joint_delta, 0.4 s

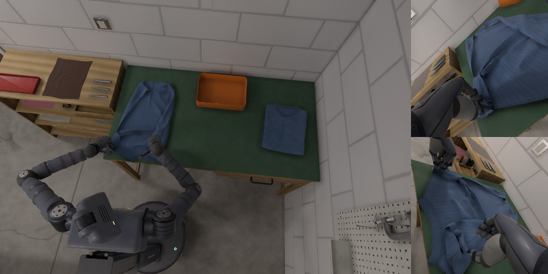R joints 35 21 -39 108 30 -86 11, 532 -70 879, 2 -8 -100, 82 57 -3, 36, tips 15 21 124, 21 72 125, 4 72 126, -12 73 122, -27 75 110. L joints 65 59 -88 112 37 -54 62, 528 233 835, 0 0 -100, -99 14 0, 0, tips 14 -39 125, 22 -52 126, 7 -52 126, -13 -47 121, -27 -49 109. Torso joints 686. Base. Camera 42 -410 2361, 36 2 -93, 7 -100 0

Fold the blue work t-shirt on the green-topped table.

R455479471505358505606500t500500500i500500500m500500500r500500500l500500500 Lt508455472i497527486m498515492r500500500 B500500500
